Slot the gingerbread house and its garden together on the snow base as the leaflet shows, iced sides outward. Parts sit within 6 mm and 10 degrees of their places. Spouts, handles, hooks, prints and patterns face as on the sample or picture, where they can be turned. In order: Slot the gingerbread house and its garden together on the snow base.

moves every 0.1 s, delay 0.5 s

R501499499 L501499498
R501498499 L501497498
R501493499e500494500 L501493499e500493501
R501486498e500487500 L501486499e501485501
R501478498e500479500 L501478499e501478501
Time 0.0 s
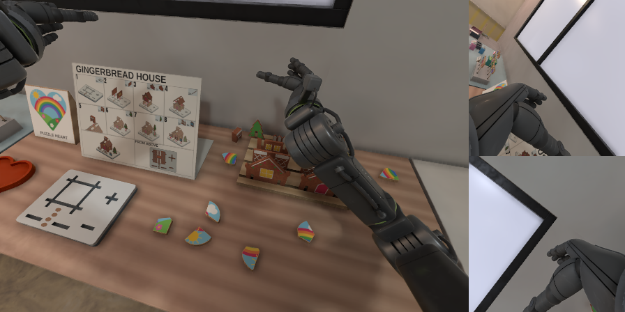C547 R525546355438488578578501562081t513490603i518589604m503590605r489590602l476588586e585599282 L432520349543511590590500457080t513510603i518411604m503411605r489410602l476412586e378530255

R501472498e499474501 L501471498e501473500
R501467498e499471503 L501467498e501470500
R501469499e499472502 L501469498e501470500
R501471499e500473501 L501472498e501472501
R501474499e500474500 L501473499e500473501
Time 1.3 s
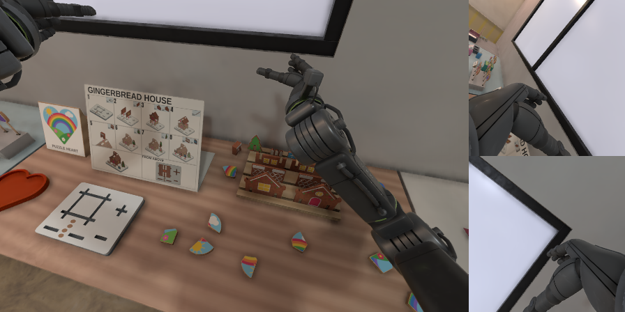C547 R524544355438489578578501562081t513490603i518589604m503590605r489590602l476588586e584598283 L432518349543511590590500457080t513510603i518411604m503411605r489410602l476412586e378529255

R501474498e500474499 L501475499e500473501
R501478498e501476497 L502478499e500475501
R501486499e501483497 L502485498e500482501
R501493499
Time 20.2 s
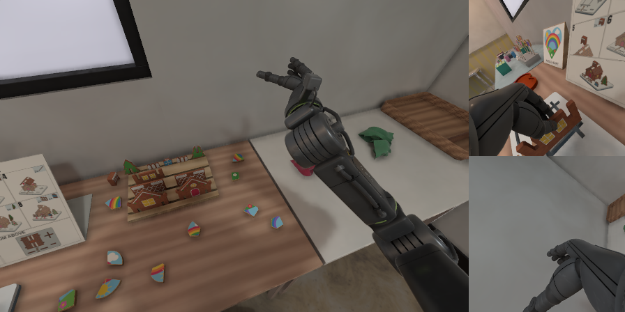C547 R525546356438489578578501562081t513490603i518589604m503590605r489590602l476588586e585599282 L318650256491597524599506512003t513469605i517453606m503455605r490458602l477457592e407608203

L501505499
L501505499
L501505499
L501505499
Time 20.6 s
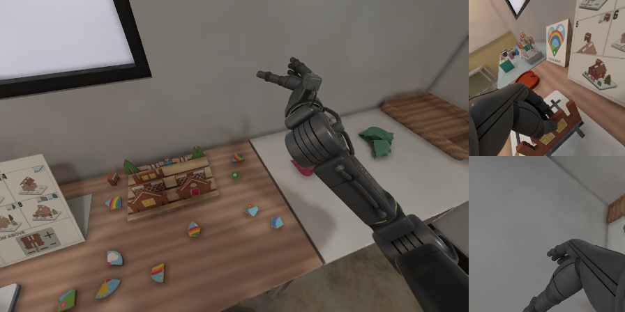C547 R525546356438489578578501562081t513490603i518589604m503590605r489590602l476588586e585599282 L318652256490597524598506516003t513469605i517453606m503455605r489458602l477457592e408609204

L501505499
L501505499
L501506499
L501506499
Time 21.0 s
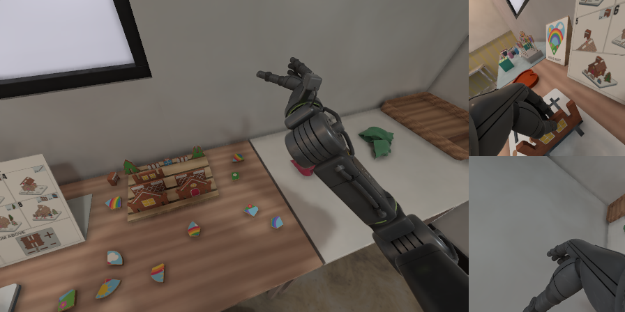C547 R525546356438489578578501562081t513490603i518589604m503590605r489590602l476588586e585599282 L318654256490597524598506516003t512469605i517453606m503454605r489457602l477457592e408610205

L501504499
hold
L501499499
hold
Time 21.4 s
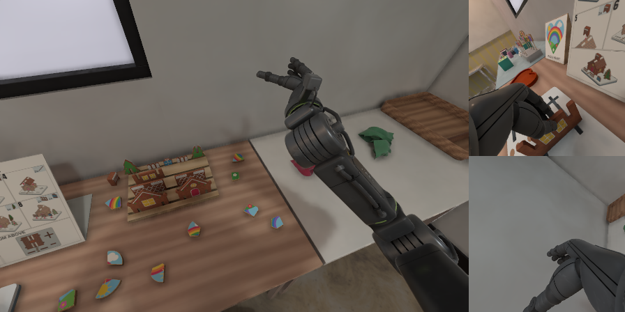C547 R525546356438489578578501562081t513490603i518589604m503590605r489590602l476588586e585599282 L318656256490597524598506516003t512469605i517453606m503454605r489457602l477457592e408610206

hold
hold
hold
hold
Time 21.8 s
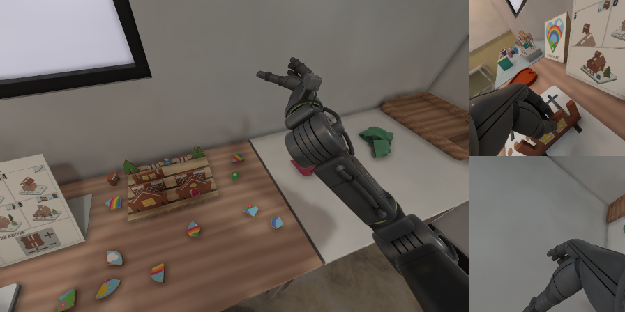C547 R525546356438489578578501562081t513490603i518589604m503590605r489590602l476588586e585599282 L318657256490597524598506516003t512469605i517453606m503454605r489457602l477457592e408611206

L501499499t499491497i500506498m500501500
L501498499t500498500i500501500r500501500
Lt500501500i500499500m500499500r500499500l500499500
Lt500501500i500499500m500498500r500498500l500498500
Lt499501500i500498500m500497500r500497500l500497500
L501498499t499502500i500497500m500497500r500497500l500497500
L501496499t500506500i500494500m500493500r500493499l500492500
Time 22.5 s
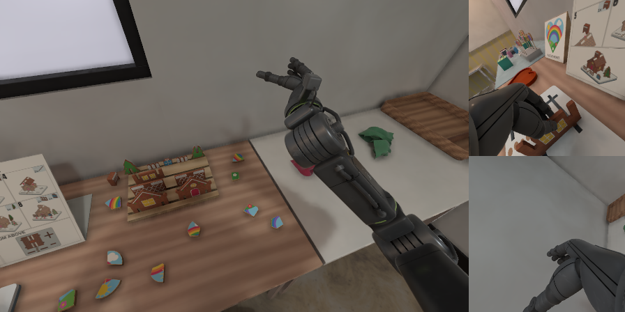C547 R524546356438489578578501562081t513490603i518589604m503590605r489590602l476588586e585599282 L318657256490597524598506516003t513470605i517453606m503454605r489457602l477457592e408611206

L501493499t500511499i500489499m500488500r501489500l500483500
L501486499500501500500t500512499i500488499m500487500r500485500l499486501
L501478499r500488500l500490500
L502469500500503500500t500504500i501496500l500494500
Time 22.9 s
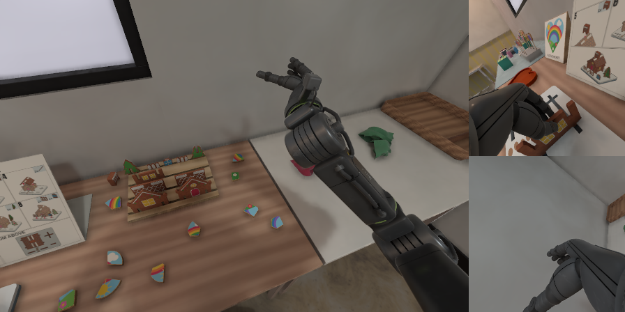C547 R525546356438489578578501562081t513490603i518589604m503590605r489590602l476588586e585599282 L319657256490597524598506516008t513472605i517451606m503452605r489455602l477455592e408611206

L504463503501506500500r500497500
L509462509502509500500
L515465516502511500500
L521472523502513500500
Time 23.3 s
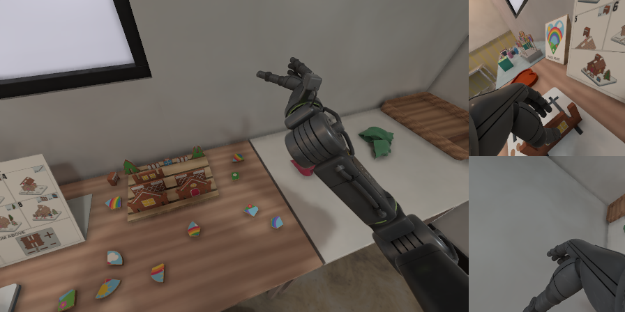C547 R525546356438489578578501562081t513490603i518589604m503590605r489590602l476588586e585599282 L319654256490597524599506516031t512483604i517439605m503439605r489441602l476439592e408610206

L526478529502513500500e499495494
L530484535503514500500e500498497
L533488538503514500500
L534491539503515500500
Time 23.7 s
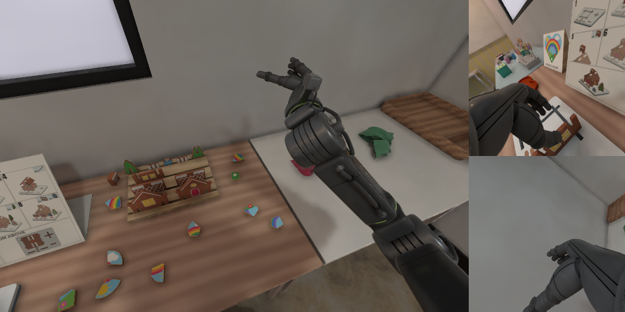C547 R525546356438489578578501562081t513490603i518589604m503590605r489590602l476588586e585599282 L320642258492596525599506509036t512485604i518437605m503437605r489436602l477435592e407607202

L535493540503515500500
L536494541503515499500
L536495542503515499500
L537496542503515499500e494501510
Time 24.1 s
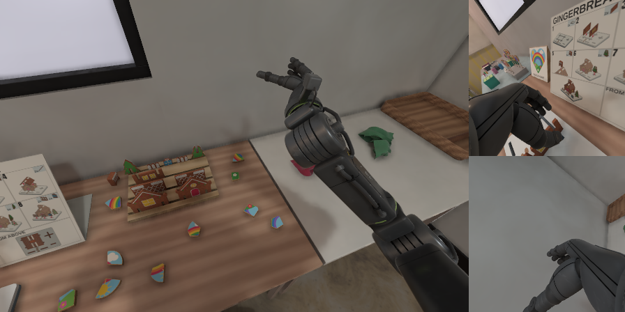C547 R525546356438489578578501562081t513490603i518589604m503590605r489590602l476588586e585599282 L329635269496596529600507494036t512485604i518437605m503437605r489436602l477435592e406605200

L537497542503515499500
L537498542503516499500
L537498543503516499500
L537499544503516499500
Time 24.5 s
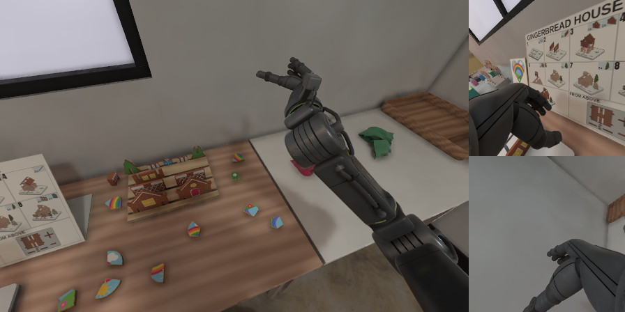C547 R524546356438489578578501562081t513490603i518589604m503590605r489590602l476588586e585599282 L341633283501595532597507477036t512485604i518437605m503437605r489436602l477435592e406606202

L537499544503516498500
L537500544503516498500
L537500544503516498500e488500525
L537501544503516498500e488500527
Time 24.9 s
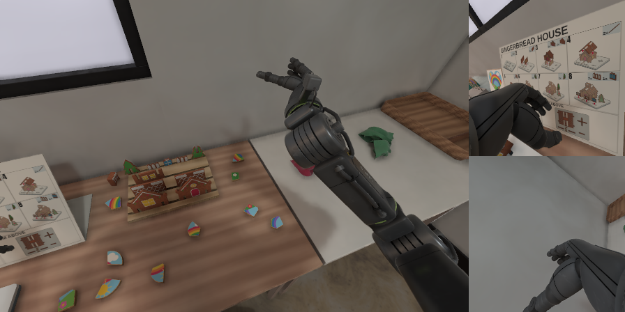C547 R525546356438489578578501562081t513490603i518589604m503590605r489590602l476588586e585599282 L353632298508594534591507460036t512485604i518437605m503437605r489436602l477435592e404607206

L537501544503516499500e488499529
L537502543502515498500
L537503543502515498500
L536503543502515498500
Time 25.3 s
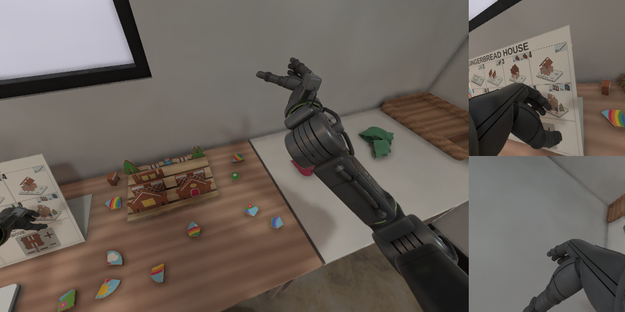C547 R525546356438489578578501562081t513490603i518589604m503590605r489590602l476588586e585599282 L366633314516593534582507443036t512485604i518437605m503437605r489436602l477435592e401609213

L536504544503516498500
L536504543503515498500
L535505543502515498500
L535506542502515498500
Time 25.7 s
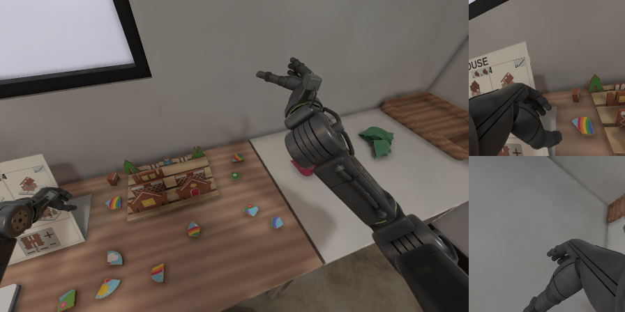C547 R525546356438489578578501562081t513490603i518589604m503590605r489590602l476588586e585599282 L379633329524591533570507429036t512485604i518437605m503437605r489436602l477435592e397608223

L534507542502515498500
L533508541502514498500
L532508540502514498500
L531510539502514498500
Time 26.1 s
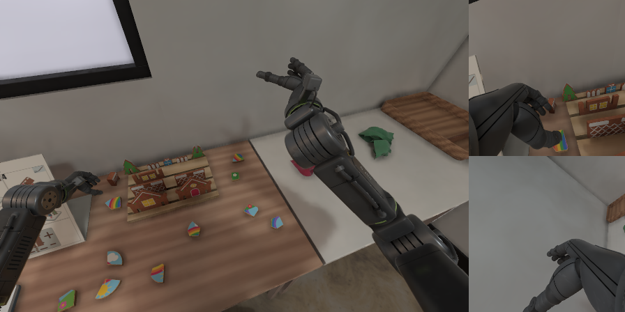C547 R525546356438489578578501562081t513490603i518589604m503590605r489590602l476588586e585599282 L392635344532590530557507418036t512485604i518437605m503437605r489436602l477435592e395608235

L530513538502514498500
L528517535502513498500
L524519531501511498500
L518519523501509498500
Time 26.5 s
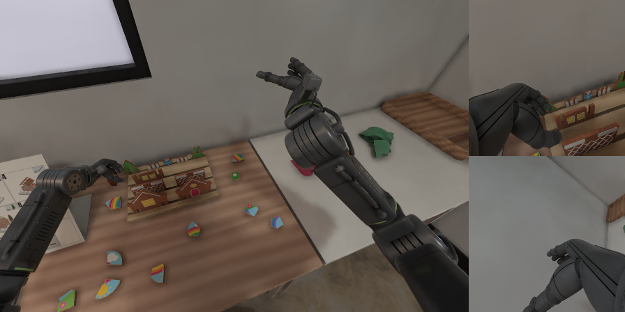C547 R524546355438489578578501562081t513490603i518589604m503590605r489590602l476588586e585599282 L403638359538589525541508409036t512485604i518437605m503437605r489436602l477435592e396608249

L511518515501507499500
L505513507501504499500
L502509502
hold
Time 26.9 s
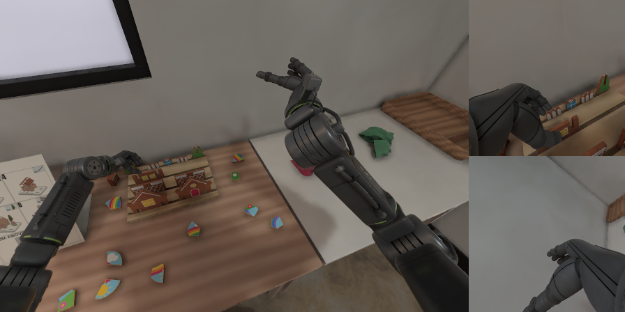C547 R524546355438489578578501562081t513490603i518589604m503590605r489590602l476588586e585599282 L413643371544588520526508404036t512485604i518437605m503437605r489436602l477435592e401608263

hold
hold
hold
L500501498t500494500i500504500m501505500r500505500l500503500
